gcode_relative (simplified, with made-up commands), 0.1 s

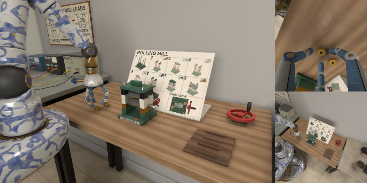R 386 -16 42, 0 0 -100, 99 12 0, 49, tips 0 -33 147, 28 16 146, -28 16 146. Base. Camera -169 -658 383, 77 54 -33, 56 -83 -4

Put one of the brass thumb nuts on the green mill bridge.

G91 G1 X0.4 Y0.3 Z-6.6 A0.0 B0.0 C0.0 S49.6
